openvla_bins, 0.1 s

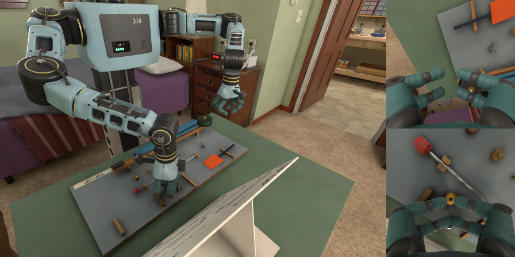R -77 189 595, -3 84 54, 12 -53 84, 9, tips 19 -13 109, 19 13 110, -19 7 108, -19 -6 108. L 137 -59 795, -2 84 54, -90 21 -37, 18, tips 19 17 109, 19 -17 109, -19 -17 109, -19 17 109. Base. Camera 1274, 3 -84 -54

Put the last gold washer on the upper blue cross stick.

128 122 126 128 128 128 0 128 128 128 128 128 128 128 128 128 128 128 128 128 128 128 128 128 128 40 128 128 128 128 128 128 128 128 128 128 128 128 128 128 128
